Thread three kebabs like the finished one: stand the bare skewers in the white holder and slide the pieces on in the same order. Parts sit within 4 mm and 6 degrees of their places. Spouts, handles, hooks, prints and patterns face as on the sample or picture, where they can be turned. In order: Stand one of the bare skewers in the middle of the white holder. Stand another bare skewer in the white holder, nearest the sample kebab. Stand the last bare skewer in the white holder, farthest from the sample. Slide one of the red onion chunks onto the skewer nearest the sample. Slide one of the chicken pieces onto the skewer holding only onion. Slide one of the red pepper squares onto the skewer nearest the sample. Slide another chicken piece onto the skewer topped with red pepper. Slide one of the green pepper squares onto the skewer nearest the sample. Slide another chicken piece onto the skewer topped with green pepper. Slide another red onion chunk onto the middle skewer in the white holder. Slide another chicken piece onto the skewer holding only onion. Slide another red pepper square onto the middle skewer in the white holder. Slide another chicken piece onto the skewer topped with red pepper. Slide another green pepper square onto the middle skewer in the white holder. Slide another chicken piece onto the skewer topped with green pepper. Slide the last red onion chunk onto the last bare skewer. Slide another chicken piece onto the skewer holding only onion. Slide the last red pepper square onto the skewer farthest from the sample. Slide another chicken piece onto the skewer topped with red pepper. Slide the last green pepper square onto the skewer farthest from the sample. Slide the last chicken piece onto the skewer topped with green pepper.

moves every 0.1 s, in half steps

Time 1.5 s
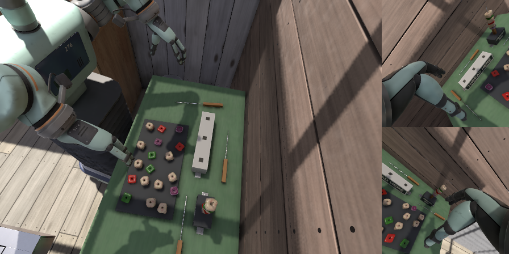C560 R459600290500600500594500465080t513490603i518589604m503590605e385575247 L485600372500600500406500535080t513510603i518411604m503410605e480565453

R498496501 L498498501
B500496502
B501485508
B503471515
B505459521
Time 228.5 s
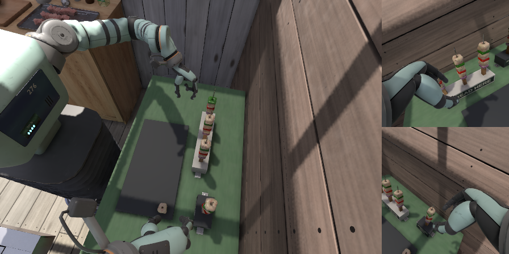C560 R494594255499591542600500501019t513517604i513562605m505536562e408577203 L501630355495592460401500512022t513486604i513437605m505463562e447619437

L474488399498496501500m500500501
L473492397497496499500
L472502400496496500500
L473512402496496500500
L475526405497496499500e530526414
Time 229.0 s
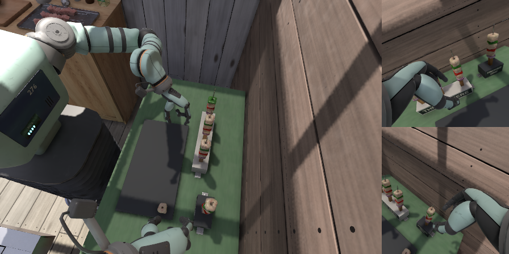C560 R494595255499591542600500501019t513517604i513562605m505536562e408577203 L495631327497591459400500508027t513488604i513434605m505463562e462620416

L476538409497496499500e518536414
L477550416498496501500
L479560422498496501500
L481564425496496500500
L480566428496496500500
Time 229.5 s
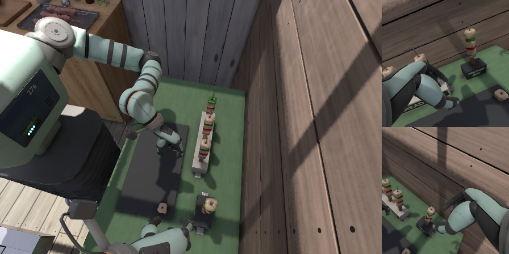C560 R494595254499591542600500501019t513517604i513562605m505536562e408577203 L489646303498590457400500504027t513488604i513434605m505463562e464630394

L480568428497496499500
L483568429497494499500
L483568429497494499500
L482566431497496499500
L486554445497498499500i499500500
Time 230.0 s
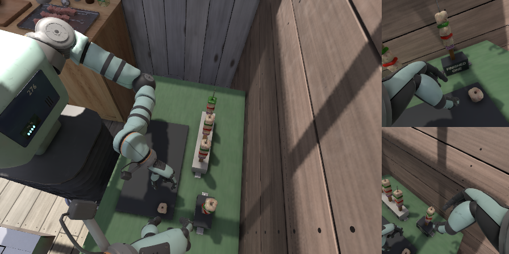C560 R494595254499591542600500501019t513517604i513562605m505536562e408577203 L485665282500590456400500500027t513488604i513434605m505463562e459640376

L489538462497498499500e489508467
L494518483
hold
hold
hold
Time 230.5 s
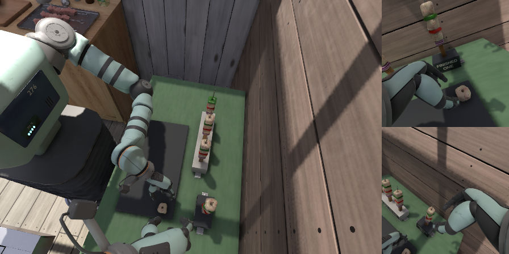C560 R494595254499591542600500501019t513517604i513562605m505536562e408577203 L484670277501589455400500499027t513488604i512434605m505463562e457641371

L498510489500496500500
L497522476500494500500
L497526476500494500500
L496528481t500497500i500503500
L497528488t500495500i500505500
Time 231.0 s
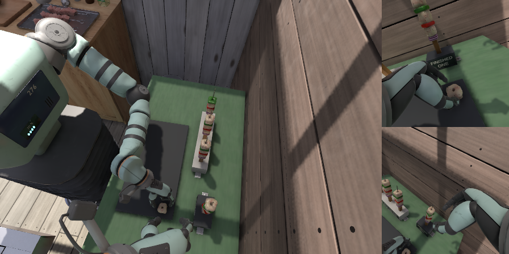C560 R494595254500591542600500501019t513517604i513562605m505536562e408577203 L484677272502589455400500495026t513488604i512434605m505463562e455642365

L497522495t500495500i500505500
L498512501t500496500i500505500
Lt500496500i500505500
Lt500496500i500505500
Lt500496500i500505500
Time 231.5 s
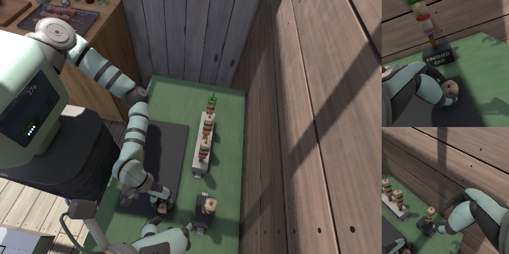C560 R494595254499591542600500501019t513517604i513562605m505536562e408577203 L483680271502589455400500495017t513482604i512441605m505463562e454643364

Lt499500500i500501500
Lt500493498i501508498m500500499
Lt501485496i502515495m500500497
Lt502480494i503519493
L499492503i503518494m500500497
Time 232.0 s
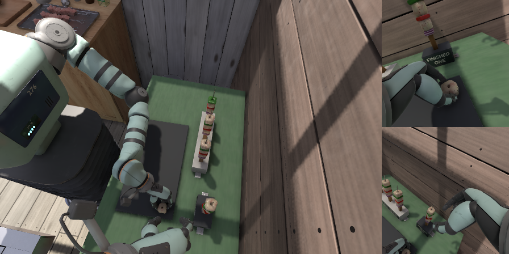C560 R494595254499591542600500501019t513517604i513562605m505536562e408577203 L483680271502589455400500495013t513480604i513444605m505463560e454643364

L500468504t502481494i503518494m500500497e510486501
L502442511500502500500t502481495e519480508
L511428533500504500500m500500497e525480529
L519424559500506500500e528480553
L526430578498506501500e527480572
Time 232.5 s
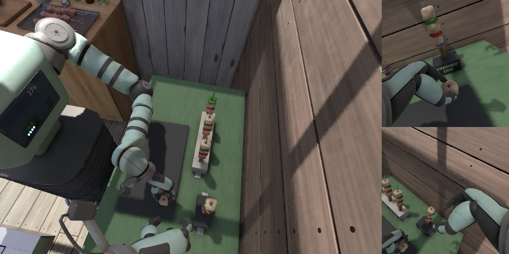C560 R494595254500591542600500501019t513517604i513562605m505536562e408577203 L486666277501589455400500498012t513479604i513444605m505463556e458639371

L530440589500506500500m500500498e525480583
L531446594500506500500e521478585
L531446594500504500500e515472587
L532446593500504500500m500499498
L532446593500506500500
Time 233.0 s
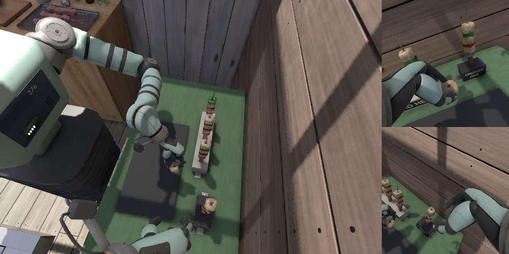C560 R494595254500591542600500501019t513517604i513562605m505536562e408577203 L495651302499589454400500503012t513479604i513444605m505463554e463632395

L531446594500506500500
L531446594501506502500
L532446593501506502500
L532446593500504500500
L531446591500504500500
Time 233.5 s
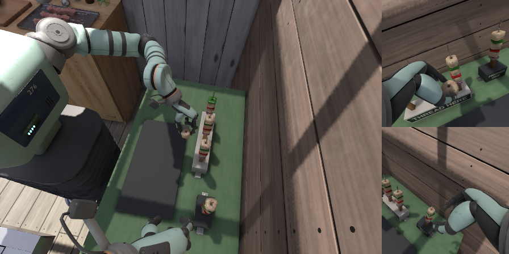C560 R494595255499591542600500501019t513517604i513562605m505536562e408577203 L503637327496589454400500508013t513479604i513444605m505462552e460622417

L531446591500506500500
L531446591502506499500
L531446591502504499500
L531446591500504500500
L535448589500506500500
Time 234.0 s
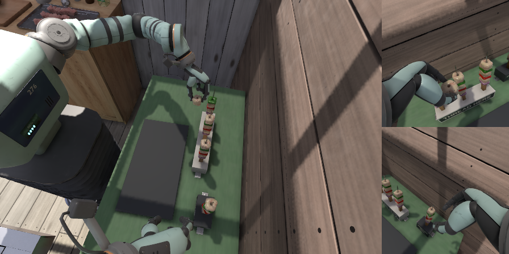C560 R494595255499591542600500501019t513517604i513562605m505536562e408577203 L512623352494589455401500513013t513479604i513444605m505462552e453611434

L546456577500506500500
L559468560500506500500e509494492
L559488525e523506472
L548504494502504499500e530512461
L527506486
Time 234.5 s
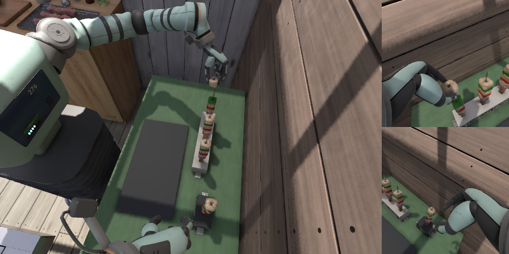C560 R495595255499591542600500501019t513517604i513562605m505536562e408577203 L527617364491589455402500519013t513479604i513444605m505462552e455609431

hold
hold
hold
hold
hold
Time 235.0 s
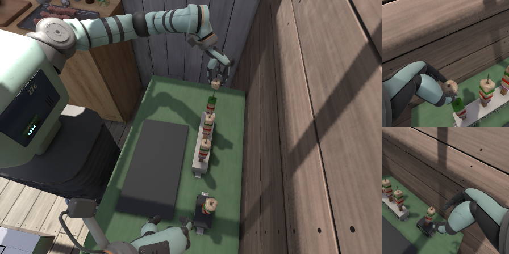C560 R494594255500591542600500501019t513517604i513562605m505536562e408577203 L528618364492589455402500519013t513479604i513444605m505462552e456610430

L499498498
hold
hold
hold
L496504498
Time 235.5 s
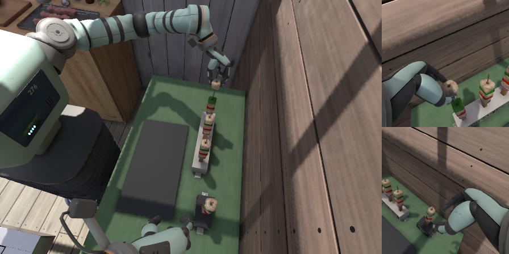C560 R494595255499591542600500501019t513517604i513562605m505536562e408577203 L528618363492589455402500519013t513479604i513444605m505462552e456610430

L496512498
L496520498
L497526499
L496536500
L496552500
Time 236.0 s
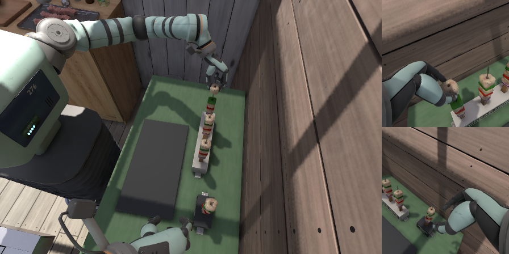C560 R494594255500591542600500501019t513517604i513562605m505536562e408577203 L527625363492589455402500519012t515478604i513444605m505462552e455614431

L500562500
L501564502
L498550501t499482494
L498532501
L497518499
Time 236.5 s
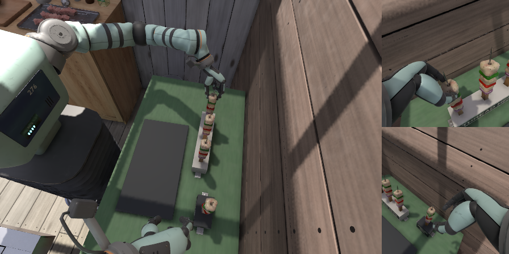C560 R494595255499591542600500501019t513517604i513562605m505536562e408577203 L528636363492589455402500519012t515478604i513444605m505462552e452620431

hold
L498508501
hold
hold
hold
hold
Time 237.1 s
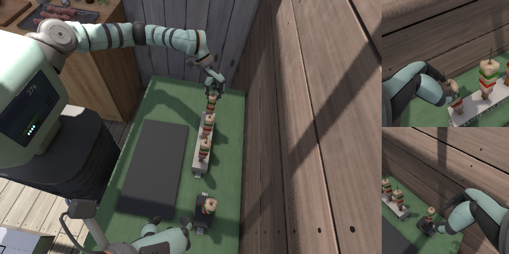C560 R494595255499591542600500501019t513517604i513562605m505536562e408577203 L527637363492589455402501519012t515478604i513444605m505462552e452620431

L498498501500500500500t498482495
hold
hold
L498500501
hold
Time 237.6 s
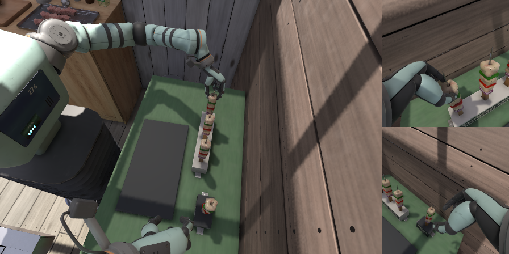C560 R494595255499591542600500501019t513517604i513562605m505536562e408577203 L528636363492589455402501519012t513479604i513444605m505462552e452620431

L498496501
hold
hold
L497498499
Lt500485496i502515496
Lt500494499i501506499
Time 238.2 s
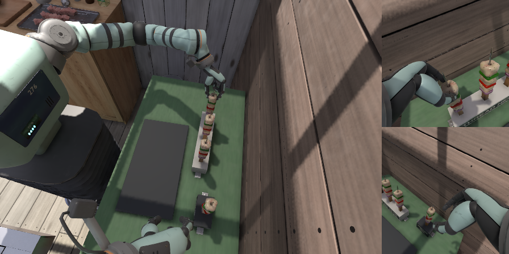C560 R494594255500591542600500501019t513517604i513562605m505536562e408577203 L528636363492589455402500519013t512479604i512444605m505462552e452620431

Lt500501500i500499500
Lt500501500
Lt500501500i500499500
Lt500502500i500499500
Lt500505500i500495500m500500501
Lt500508500i500491500m500501505
Lt500506500i500493500m500502506
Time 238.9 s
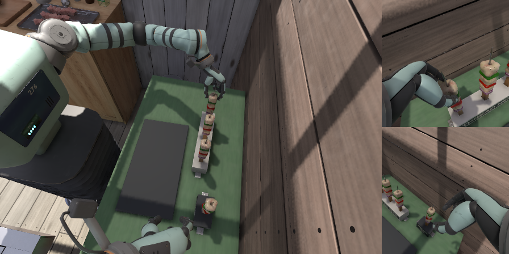C560 R494595255499591542600500501019t513517604i513562605m505536562e408577203 L528636363492589455402500519022t512485604i512437605m505463554e452620431

Lt500503500m500501506
Lm500500505
hold
Lm500500502
Lm500500501
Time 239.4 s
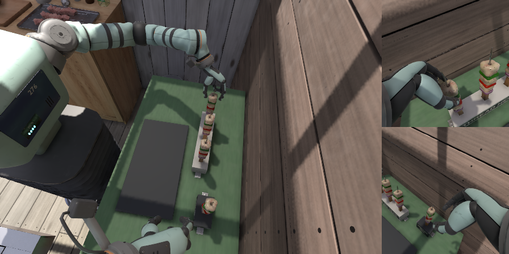C560 R494595255499591542600500501019t513517604i513562605m505536562e408577203 L528636363492589455402500519027t512488604i512433605m505464561e452620431

Lm500500501
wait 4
L497496502
hold
hold
hold
L499484510504500500500t500505500i500495500
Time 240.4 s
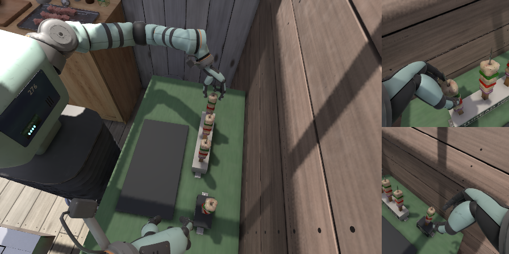C560 R494595255499591542600500501019t513517604i513562605m505536562e408577203 L527636363492589455402500519027t512488604i512433605m505464562e452620431

L497470523509500499500t500510500i500489500
L479460531511500498500t500511500i500489500
L455458534508500498500
L431470530
L415484526498500501500
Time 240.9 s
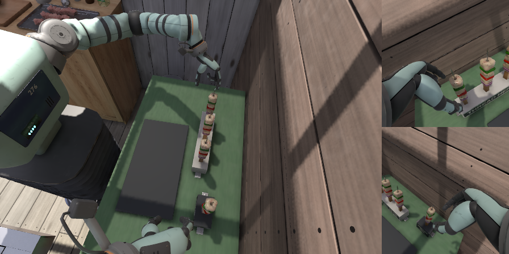C560 R494595255499591542600500501019t513517604i513562605m505536562e408577203 L519628371493592461402501518044t512500604i512422605m505464562e447613440

L407492524495500503500
L405490525492500502500e430478554
L408486525
L413484527495502503500
L429486522495502503500
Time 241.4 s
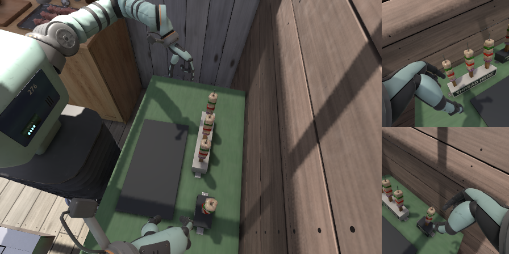C560 R494595255499591542600500501019t513517604i513562605m505536562e408577203 L495625377493590457402501518045t512500604i512421605m505464562e426604454

L450490514
L472494508
hold
L498496501498500501500
hold
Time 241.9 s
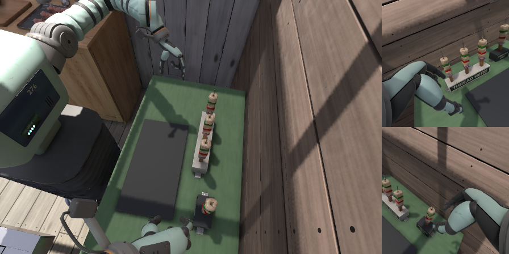C560 R495595255499591542600500501019t513517604i513562605m505536562e408577203 L488624379492589455402500518045t512500604i512421605m505464562e419600457

hold
hold
hold
hold
hold
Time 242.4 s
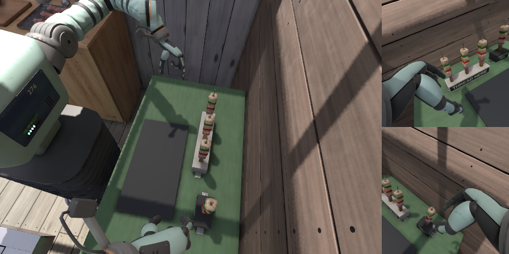C560 R494594255500591542600500501019t513517604i513562605m505536562e408577203 L488624379492589455402500518045t512500604i512421605m505464562e419600457

hold
hold
hold
hold
hold
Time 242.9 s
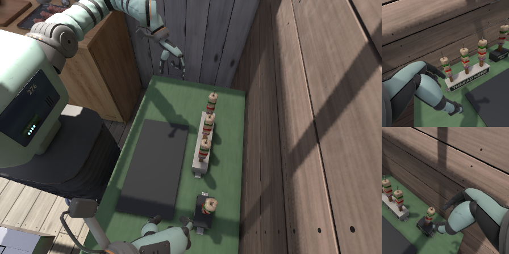C560 R494595255499591542600500501019t513517604i513562605m505536562e408577203 L488624379492589455402500518045t512500604i512421605m505464562e419600457

done
